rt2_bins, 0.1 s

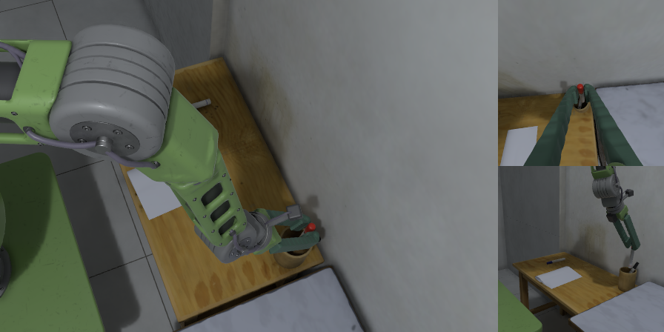R 749 -246 730, 64 4 -77, 5 -100 -1, 16. Camera 386 -502 1796, 26 37 -89, 91 -40 10

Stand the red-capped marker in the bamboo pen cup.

0 128 128 126 128 128 128 255
